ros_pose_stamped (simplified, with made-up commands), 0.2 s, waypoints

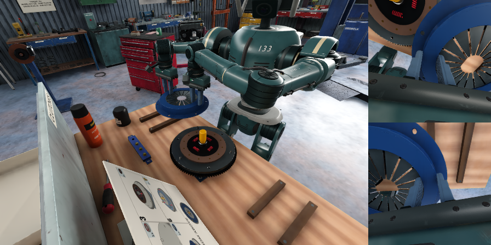R 324 -294 209, 0 1 -100, 8 -100 -1, 29. L 307 -112 213, 0 1 -100, 9 -100 -1, 29. Base. Camera 778 347 593, -52 -61 -60, -74 68 -5
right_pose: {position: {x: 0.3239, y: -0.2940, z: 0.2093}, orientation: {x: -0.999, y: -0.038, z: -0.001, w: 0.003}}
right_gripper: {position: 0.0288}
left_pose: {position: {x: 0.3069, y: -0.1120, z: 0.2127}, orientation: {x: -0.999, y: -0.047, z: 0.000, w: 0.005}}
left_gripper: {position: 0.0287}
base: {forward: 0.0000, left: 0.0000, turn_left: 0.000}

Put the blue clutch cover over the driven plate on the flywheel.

right_pose: {position: {x: 0.3375, y: -0.2098, z: 0.2108}, orientation: {x: -0.999, y: 0.043, z: 0.001, w: -0.002}}
right_gripper: {position: 0.0000}
left_pose: {position: {x: 0.3500, y: -0.0266, z: 0.2135}, orientation: {x: -1.000, y: -0.003, z: -0.007, w: 0.004}}
left_gripper: {position: 0.0003}
base: {forward: 0.0002, left: 0.0008, turn_left: 0.000}
